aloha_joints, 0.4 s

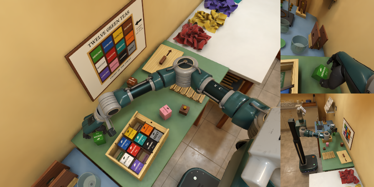R joints 82 20 -87 82 75 -52 13, 609 102 82, 1 2 -100, 62 78 2, 36, tips 15 12 124, 15 82 125, 6 44 74, -10 40 66, -21 39 60. Torso joints 624. Base. Camera 220 189 887, 36 -39 -85, -82 -57 -9
[1.432, 0.357, -1.512, 1.439, 1.305, -0.905, 0.227, 0.38, 0.015, 0.012, 0.124, 0.015, 0.082, 0.125, 0.006, 0.044, 0.074, -0.010, 0.040, 0.066, -0.021, 0.039, 0.060, 0.624, 0.000, 0.000, 0.000]

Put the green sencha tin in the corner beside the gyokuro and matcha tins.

[1.398, 0.354, -1.523, 1.428, 1.277, -0.877, 0.224, 0.29, 0.015, 0.017, 0.124, 0.015, 0.075, 0.125, 0.007, 0.044, 0.074, -0.010, 0.040, 0.065, -0.021, 0.039, 0.060, 0.624, 0.000, 0.000, 0.000]
